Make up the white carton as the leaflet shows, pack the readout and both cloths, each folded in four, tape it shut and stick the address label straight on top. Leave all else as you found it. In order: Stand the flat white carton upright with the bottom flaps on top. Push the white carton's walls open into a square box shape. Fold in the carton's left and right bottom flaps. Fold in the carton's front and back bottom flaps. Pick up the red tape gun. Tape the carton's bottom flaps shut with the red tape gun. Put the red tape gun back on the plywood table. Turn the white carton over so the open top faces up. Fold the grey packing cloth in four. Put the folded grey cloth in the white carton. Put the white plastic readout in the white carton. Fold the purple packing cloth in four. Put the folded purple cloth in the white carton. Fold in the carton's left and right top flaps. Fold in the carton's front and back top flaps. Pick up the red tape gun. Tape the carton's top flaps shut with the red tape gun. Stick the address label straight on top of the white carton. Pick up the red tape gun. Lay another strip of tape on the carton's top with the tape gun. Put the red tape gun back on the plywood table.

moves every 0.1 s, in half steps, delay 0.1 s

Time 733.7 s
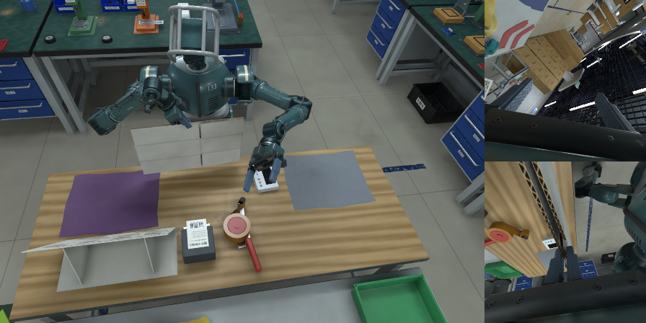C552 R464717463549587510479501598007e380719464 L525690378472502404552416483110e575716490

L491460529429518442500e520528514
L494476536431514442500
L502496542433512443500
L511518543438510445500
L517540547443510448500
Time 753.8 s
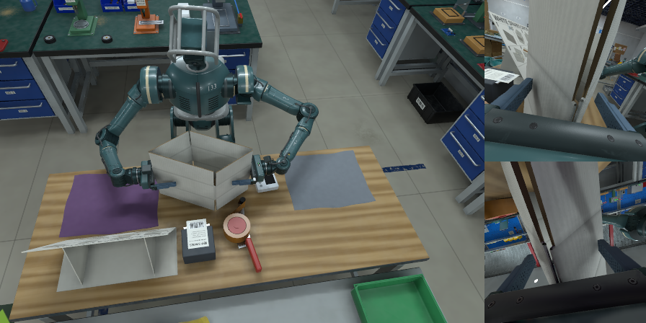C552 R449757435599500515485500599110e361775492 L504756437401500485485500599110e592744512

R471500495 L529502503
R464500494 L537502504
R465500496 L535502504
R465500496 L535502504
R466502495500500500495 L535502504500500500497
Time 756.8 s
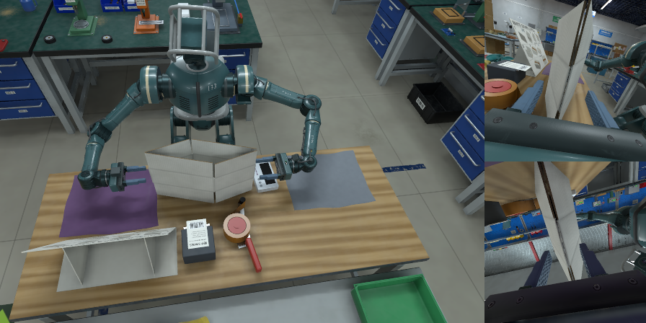C552 R420757431599500515485500599046e353770496 L533757441401500485485500599072e596741522

R500500500500500500495 L500500500500500500497
hold
R500500500500500500495 L500500500500500500497
hold
R500500500500500500495 L500500500500500500497
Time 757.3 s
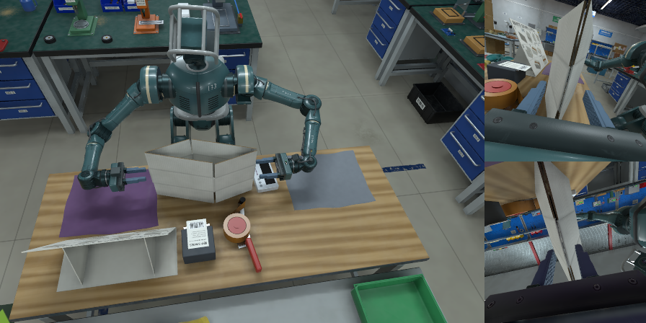C552 R420757431599500515485500599035e353770496 L533757441401500485485500599065e596741522

hold
R500500500500500500495 L500500500500500500497
hold
R500500500500500500495 L500500500500500500497
hold
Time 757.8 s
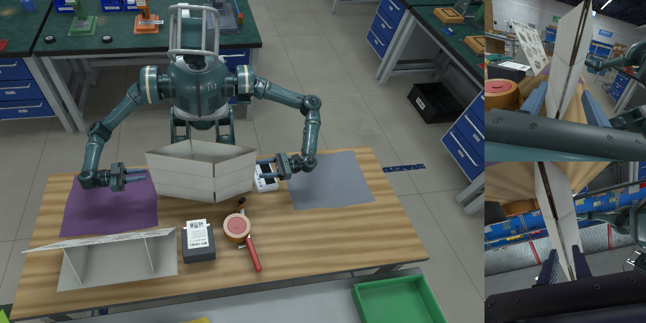C552 R420757431599500515485500599021e353770496 L533757441401500485485500599057e596741522

R500500500500500500495 L500500500500500500497
hold
L500500500500500500497
hold
L500500500500500500497
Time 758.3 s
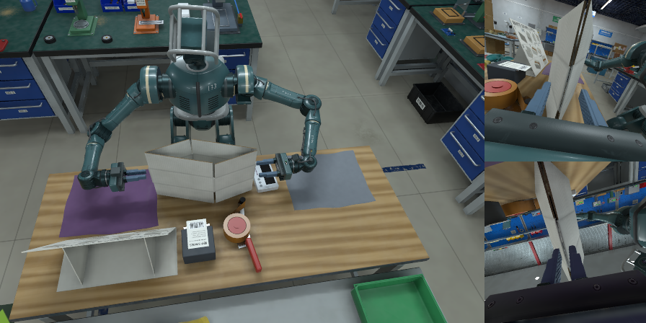C552 R420757431599500515485500599015e353770496 L533757441401500485485500599050e596741522

hold
L500500500500500500497
hold
L500500500500500500497
hold
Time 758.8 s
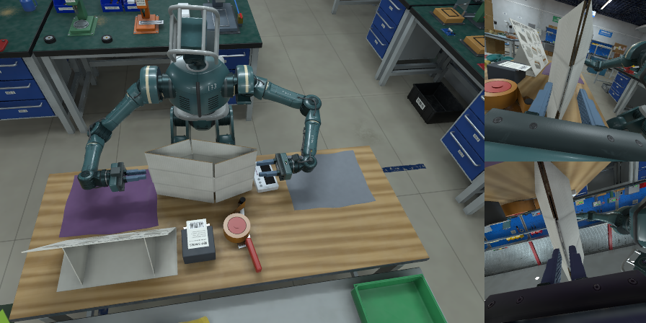C552 R420757431599500515485500599015e353770496 L533757441401500485485500599042e596741522

L500500500500500500497
hold
L500500500500500500497
hold
L500500500500500500497
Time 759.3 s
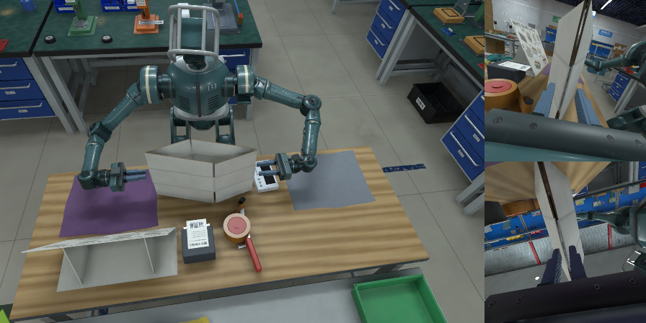C552 R420757431599500515485500599015e353770496 L533757441401500485485500599035e596741522

hold
L500500500500500500497
hold
L500500500500500500497
hold
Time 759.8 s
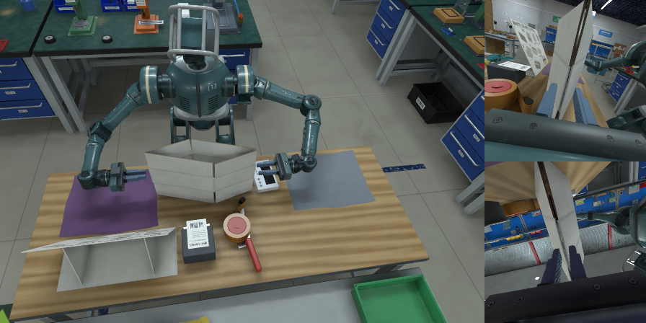C552 R420757431599500515485500599015e353770496 L533757441401500485485500599027e596741522

L500500500500500500497
hold
L500500500500500500497
hold
L500500500500500500497
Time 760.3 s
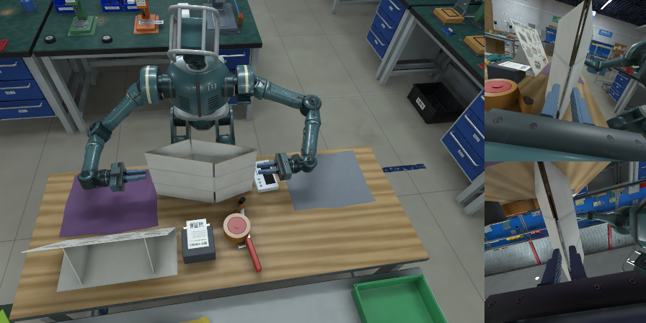C552 R420757431599500515485500599015e353770496 L533757441401500485485500599020e596741522

L500500500500500500494
hold
R504500501 L496500499
R511502500 L491502499
R517502500 L487502498
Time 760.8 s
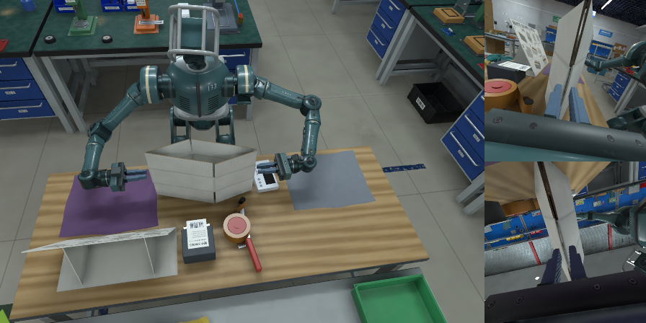C552 R420757431599500515485500599015e353770496 L532757441401500485485500599014e596741522

R518502502 L486502496
R518502502 L486502496
R518502502 L484502497500502500500
R518502502500502500500 L484502497
R518502502 L486502496
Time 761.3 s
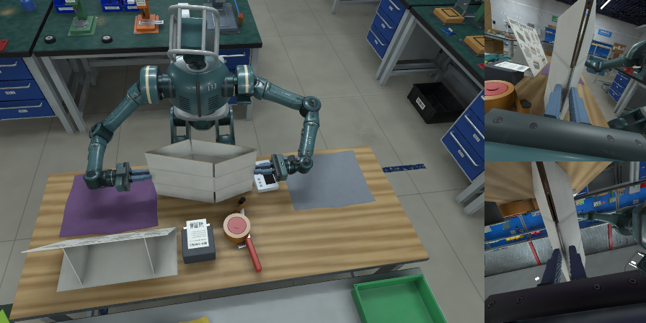C552 R425757431599500515485500599015e355771496 L528757440401500486486500599014e596742521

R516502503500500500504 L486500496500500500504
R513502506 L486500496
R509502507 L483500495
R505498509 L483500495
R505498509500500500503 L483500495500500500504
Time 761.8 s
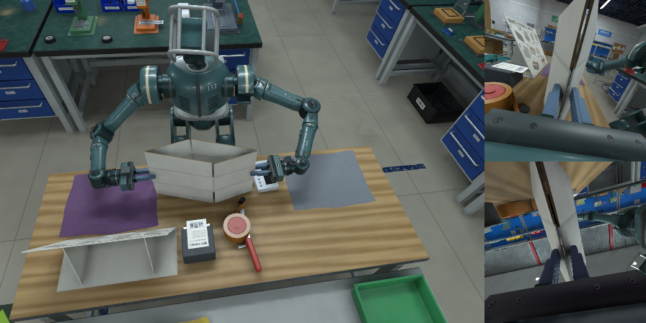C552 R429758433599500514486500599020e355772496 L525758439401500486486500599019e595742519

R507500513 L482500496
R505500513500502500500e486498514 L485500495500502500500
R505500513 L483500495500504500497e495498485
R507500513500502500500 L479500495
R509500514500504500500 L477500495500504500508
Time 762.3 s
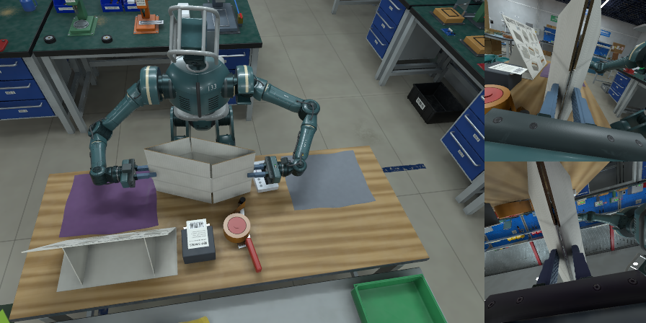C552 R429758436599500513487500599024e352772499 L521758437401500487487500599024e594743516

R512500515 L475502496
R514500514499502498497 L473500495500502500500
R514500516499502498500 L470500494500504500510
R515500518500502500500 L469500496500504500497
R512500515500504500500 L473502497502504499489
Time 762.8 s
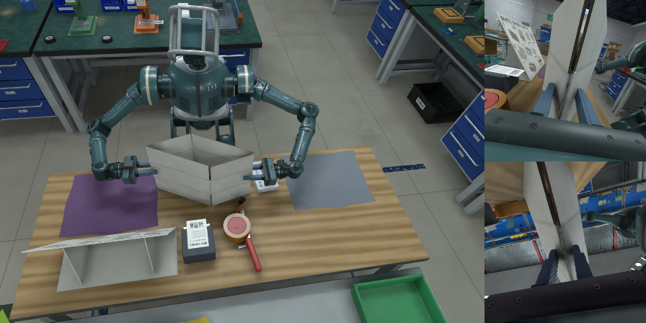C552 R430758439600500509491500600026e350772504 L517758436401500490490500599038e592743512

R515500518 L470500498502506499500
R521500518500502500500 L460500499500506500500
R523500517500504500500 L456502501500506500500
R527500518500504500500 L454502501500508500492
R529500517500504500509 L450500503503510501490
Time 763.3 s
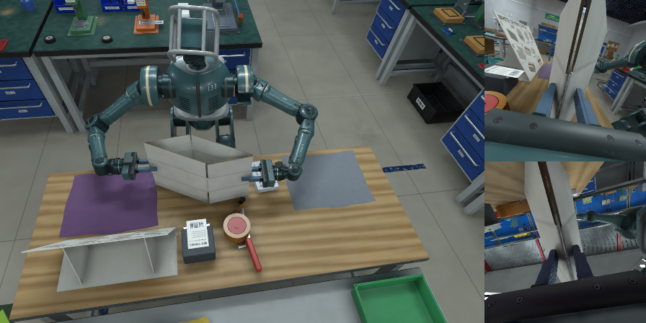C552 R429758443600500505495500600027e347771509 L515758434400501492492500600033e591744510

R531500517502504499500e504514511 L446502504503510501490
R532500518500504500505e508520510 L443502505500510500500
R526500514500504500509 L456500503500506500500
hold
L493500498
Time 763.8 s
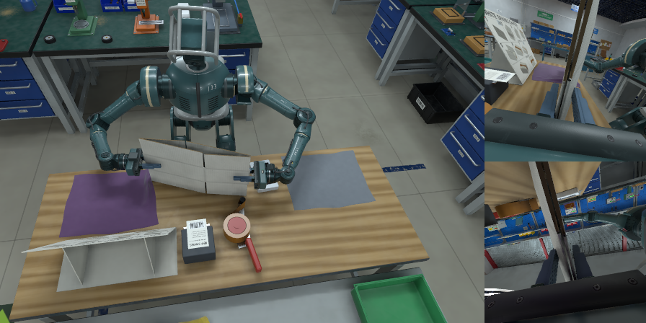C552 R433758447600500501499500600026e346772513 L507758434400500499499500600024e588745504

hold
L499500498500498500503
hold
hold
L500500500
hold
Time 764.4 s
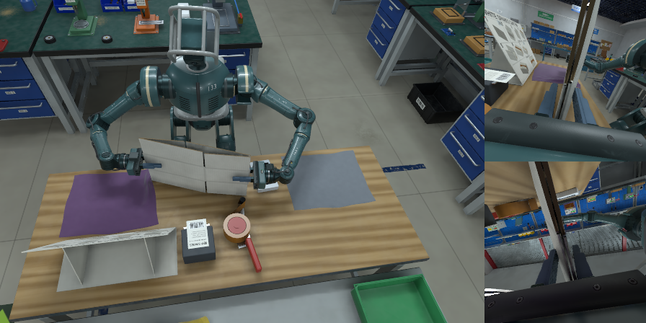C552 R433757447600500501499500600026e346772513 L507758434400500498498500600027e587745504

hold
R503500501500500500540 L500500500500502500540
R503500501500500500540 L499500498500502500540
R503500501500500500540 L499500498500502500540
R502500499500502500540 L499500498500502500540
R503500501500502500540 L497500499500502500540
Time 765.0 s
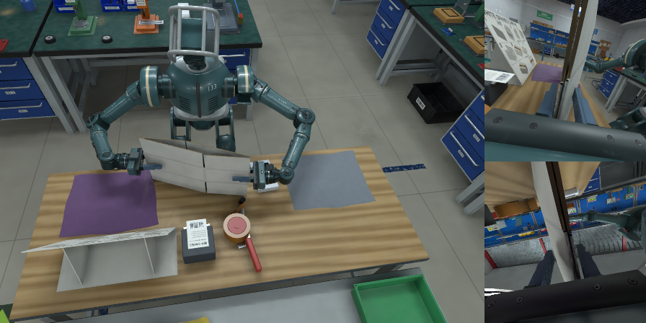C552 R433757447600500501499500600045e346773513 L507758434400500499499500600027e587745504

R501500502500502500540 L497498499500502500540
R502498499500504500540 L497498499500504500540
R502498499500504500538 L499500498500504500540
R503500501 L499500498500502500540
R503500501500502500500 L498500501500502500540
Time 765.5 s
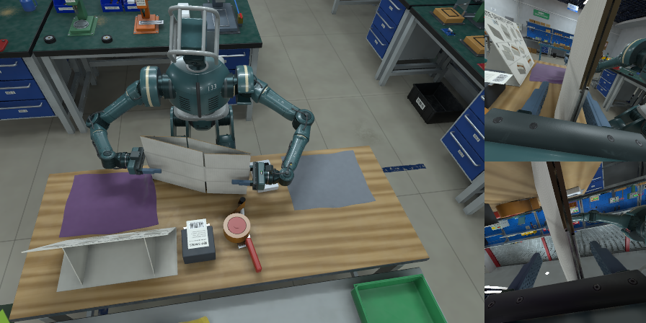C552 R434757447600500498502500600090e345772514 L507757433400500502502500600061e586745502

R503500501 L498498501500502500539
R503500501500502500500 L497498499500502500500
R503500501500502500500 L499500498500502500500
R503498501500502500500 L499500498500502500500
R503498501500504500500 L499500498500502500500
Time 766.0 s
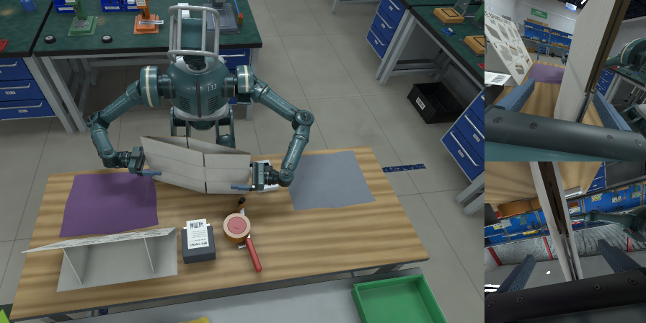C552 R435757448600500496504500600110e345772515 L506757433400500504504500600106e585745501

R503500501 L498500501500502500500
R503500501500502500500 L498500501500502500500
L498498501500504500500
R504500499500502500500 L497500499
R506500498 L496500499
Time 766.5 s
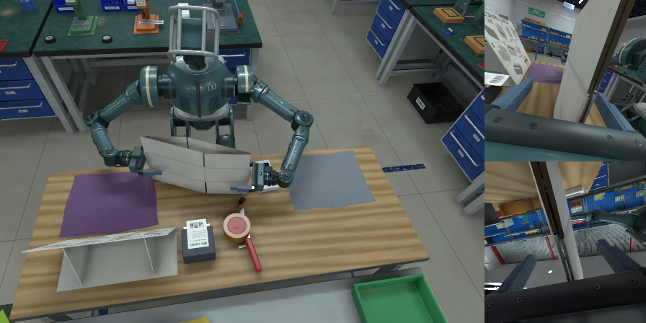C552 R435757448600500494506500600110e345772516 L506757433400500507507500600109e584746500

R506500500 L494500502
R506500500500502500500 L494500502
R506500498 L496500501500502500500
R506500498 L494500502
R506500498 L494500502
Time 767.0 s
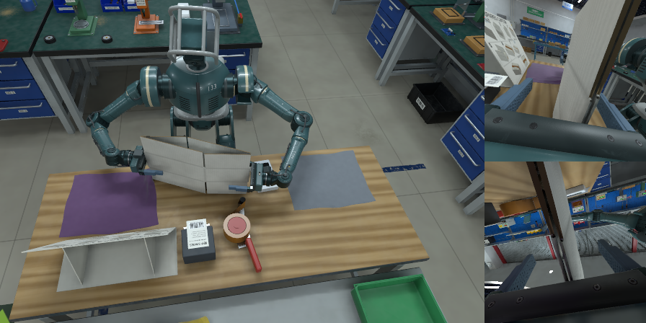C552 R437757448600500492508500600110e345772516 L504757433400500508508500600109e584746499

R506500498 L494500502
R504500499500502500500 L496500501
R504500499 L496500501
L496500501
R504500499 L494502500
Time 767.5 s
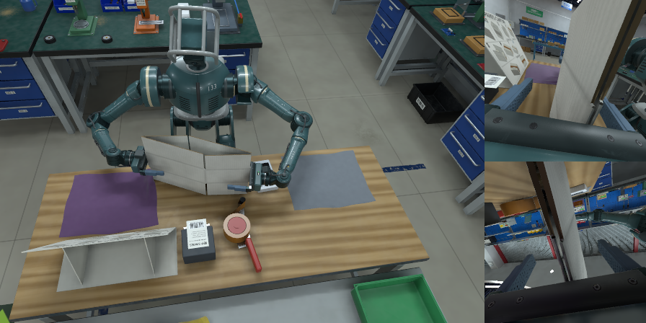C552 R438757447600500491509499600110e345773515 L503757434400500508508500600109e584746499

R504500501
R506500500 L494500502
L494500502
R504500499
R504500499 L496500499
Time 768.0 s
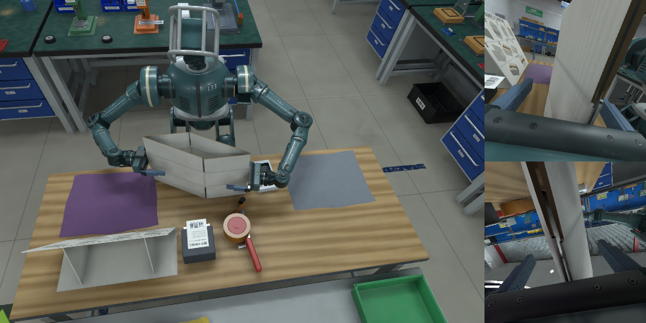C552 R439757447600500491509500600110e346773515 L502757434400500508508500600109e583746499

R504500499
R506500500 L496500501e498494494
R507500502 L496500501
R507500502498498501500 L494500500
R508500499
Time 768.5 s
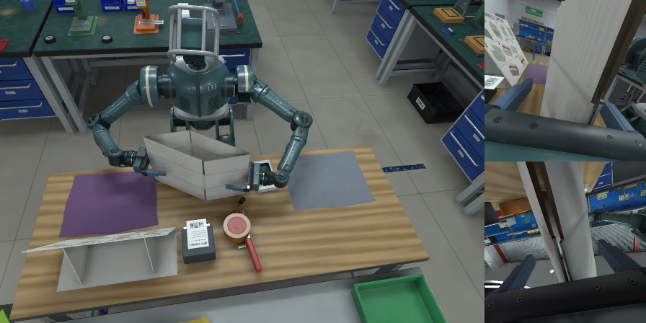C552 R440757447600500491509500600110e346773514 L501757434400500508508500600109e583745498

R508500499 L496500499
R508500499 L494500500
R509500501 L494500500
R507500502 L496500499500498500500
R507500502 L496500499
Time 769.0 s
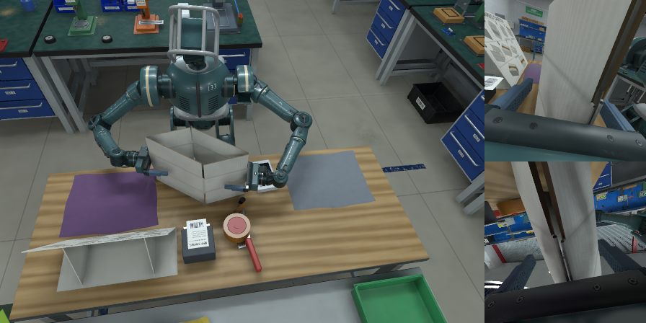C552 R442757447600500492508500600110e347774513 L500757434400500508508500600109e583745498

R509500501502498499500 L494500500
R508500499
R508500499 L494500500
R509502501 L494500500500498500500
R509500501
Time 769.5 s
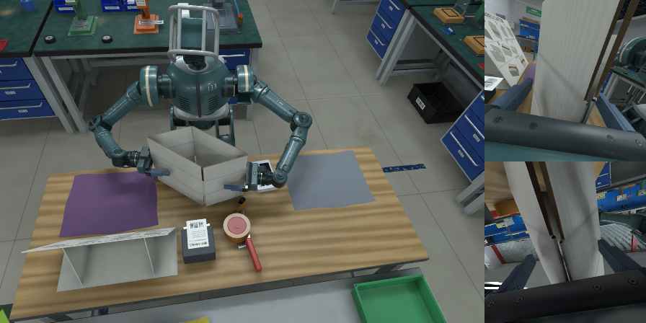C552 R444757447600499493507500600110e348775512 L499757434400500508508500600110e583746498

L497500499
L497500499
hold
hold
R484502502 L516500498
R465502504499502503500 L535500496500502500500
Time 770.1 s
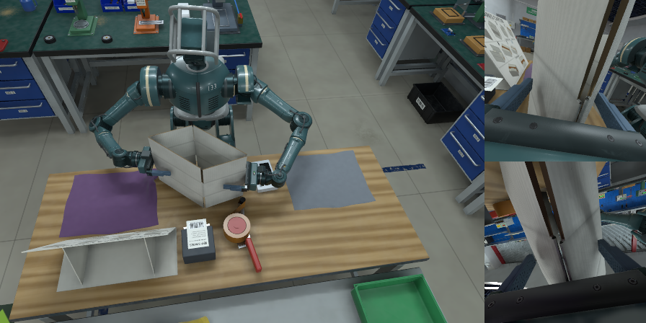C552 R445757447600499493507500600110e349775512 L499757434400500507507500600110e583746498

R459502504499504503500e476480528 L543502496
R459502504500504500500e478480527 L543502496500504500500
R457500504500504500500e483486529 L543502496500504500500
R457500504500504500500e492498530 L543502496500504500500
R459502504500504500500e498508530 L543502496500504500500
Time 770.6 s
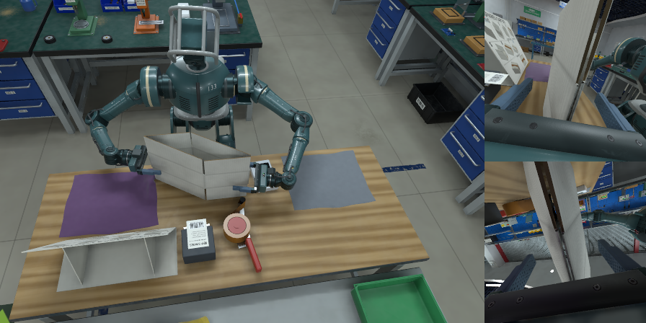C552 R434757448599500490510500599110e343771519 L510758433401500510510500599109e584745499

R459502504500504500500e499506528 L541502496500504500500
R459502504500504500500e501508527 L541502496500504500500
R458502502500504500500e505514526 L543500496500504500500
R458502502502504499500 L541502496500506500500
R461502503504504499460 L537502496504504499460
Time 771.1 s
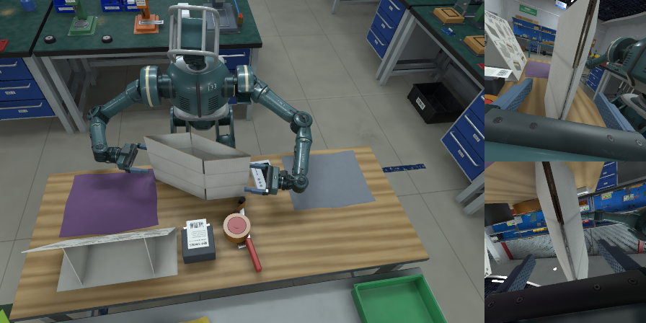C552 R422758449599500485515500599110e343773527 L522758432401500514514500599109e583745498

R475502502516502497460 L524500496516502497460
R492500501528500494460e503506503 L508500499530502494460
R500500500534500494462e502504499 L500500500536500494500
R500500500537500496500e501502497 L500500500536500494500
R501500502539500495500e502504499 L502500499536500494500
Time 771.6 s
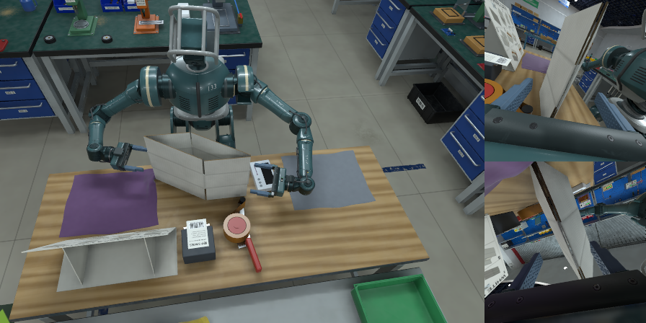C552 R416758450599500484516481597080e343774530 L527758431401500516516480597109e582744496

R500500500536500494500 L500500500536500494460
R500500500536500494500e496492501 L500500500536500494462
R500500500537500496500e503502501 L500500500536498494500
R500500500537500496500 L500500500536498494500
R500500500536502494500e500502500 L502500499536500494500
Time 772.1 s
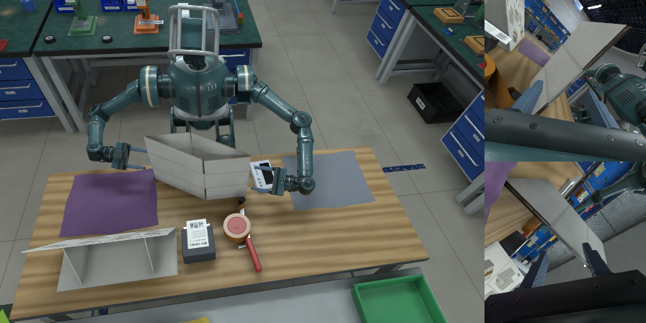C552 R416758450599500484514447584060e343773530 L527758431401501516513447584071e582743496

R498500501536502494500e503506501 L502500499537500496500e499490496
R498500501536500494500 L500500500537500496500
R500500500537500496500e496492499 L500500500534500494500
R500500500537500496500e502502499 L500502500536500494500
R500500500536500494500 L500500500536500494500
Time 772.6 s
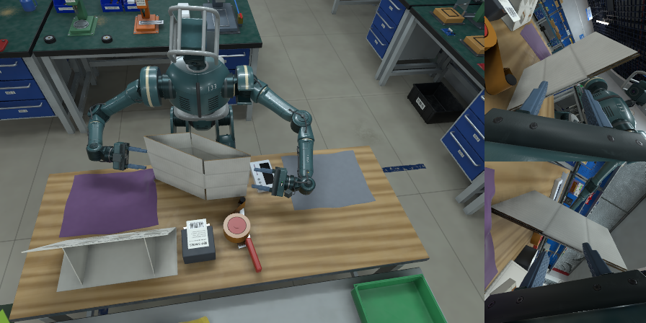C552 R416758450599500484510421561060e342773530 L528758431401500516510421561060e582741495

R500500500534500494500e502502499 L500500500536500494500
R498500501535500496500e504506501 L502500499536500494500
R498500501536500494500 L502500499536500494500
R500500500536500494500 L500500500536500494500
R500500500537500496500e500500500 L501500502536500494500
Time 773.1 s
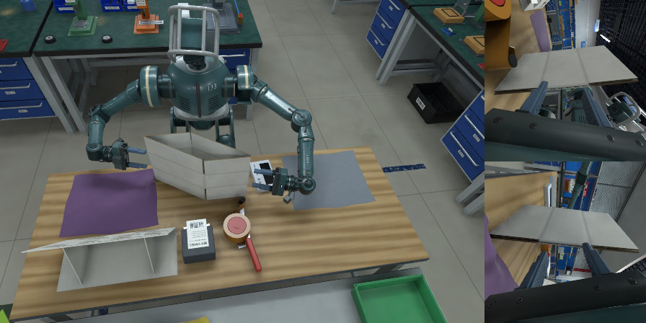C552 R416758450599500484505405530060e343773530 L528758431401500516504405529060e581739495

R500500500537500496500 L500500500534500494500
R500500500532502495500e500502500 L502500499532500495500
R500500500520502497500 L500500500522500496500
R500500500
hold
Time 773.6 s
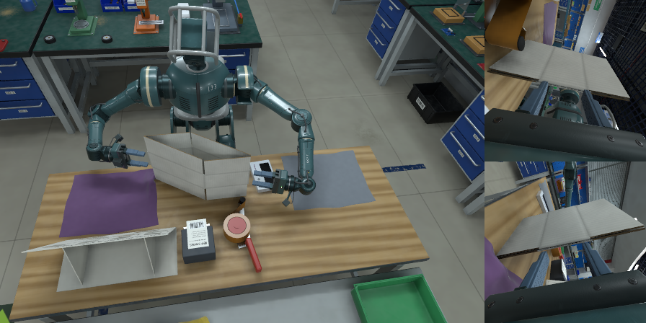C552 R416758450599500483500400500060e342773531 L528758431401500516500400500060e581738494

R499500498500500500500
R500500500
hold
R503500503 L496500501
R506500506500502500500 L492500501500502500500
R507500508 L492500501
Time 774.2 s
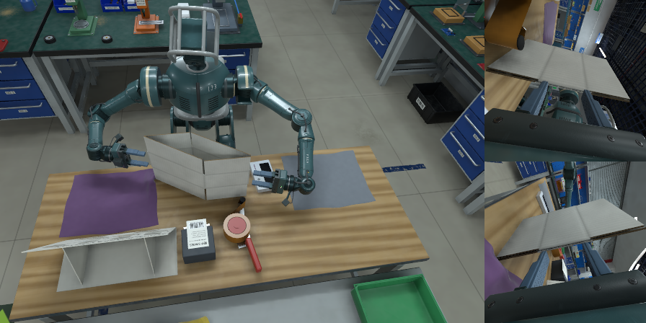C552 R416758450599500483500400500060e342773531 L528758431401500516500400499060e581738495

R507500508500502500500 L490500501500502500500
R508500504 L490500501
R511500500 L490500501
R510500499 L490500501
R510498499 L490500501
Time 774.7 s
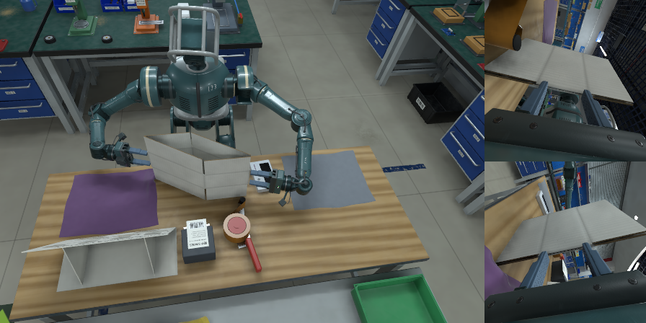C552 R419758452598500482500400500060e342773532 L525758432402500518500400499060e581738494

R510500499 L491500503
R510500499 L491500503
R510500499 L487500500
R510500499 L485500501500502500500
R510500499500502500500 L485500501
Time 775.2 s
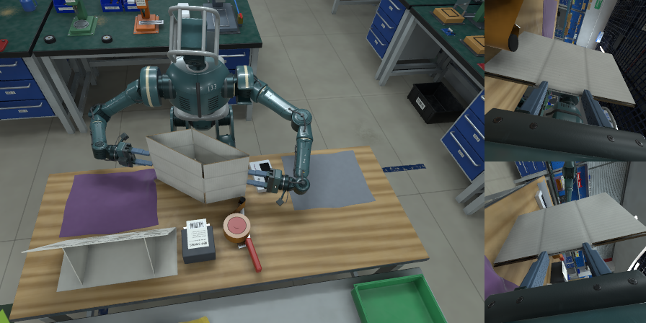C552 R421758451598500482500400500059e343774531 L522758432402500518500400499060e581738494

R510500499 L487500500
R510500499 L485500501
R510500499 L485500501
R509500501 L487500500
R509500501500502500500 L487500500500502500500
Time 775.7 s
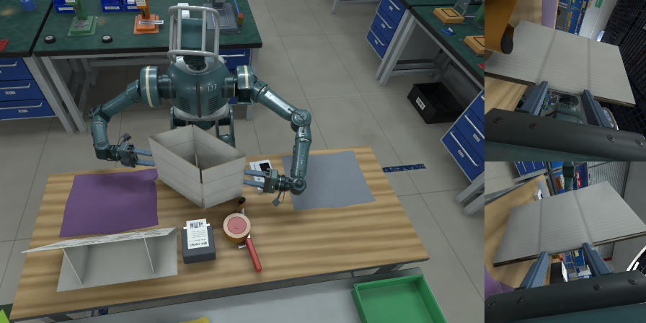C552 R423758451598500481500400500059e343774530 L519758432402500518500400499060e581738494

R510500499 L485500501
R510500499 L488500502e499494496
L492500501e499494496
Le499496498
L498500501
